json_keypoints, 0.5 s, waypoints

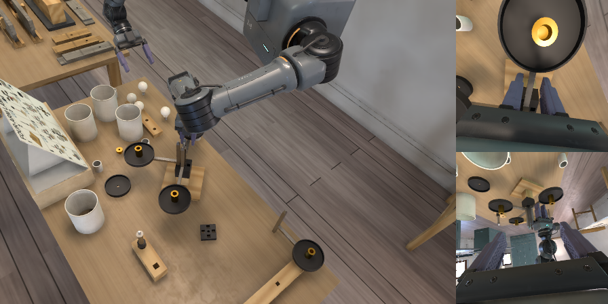R 435 -253 348, -25 74 -62, -95 -31 0, 94. L 309 12 165, 0 1 -100, -90 43 1, 31. Base. Camera 557 813 1145, -30 -56 -77, -93 34 12
{"right": {"points": [464.8, -342.5, 422.7, 489.1, -235.4, 347.9, 380.9, -271.3, 348.4]}, "left": {"points": [309.4, 10.8, 284.5, 285.8, 23.0, 164.7, 332.1, 0.8, 164.4]}, "base": [0.0, 0.0, 0.000]}

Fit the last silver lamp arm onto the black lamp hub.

{"right": {"points": [465.3, -342.2, 422.5, 489.6, -235.1, 347.7, 381.3, -271.0, 348.2]}, "left": {"points": [309.2, 12.4, 315.2, 285.8, 23.1, 195.2, 332.2, 1.3, 195.2]}, "base": [0.1, 0.1, 0.000]}
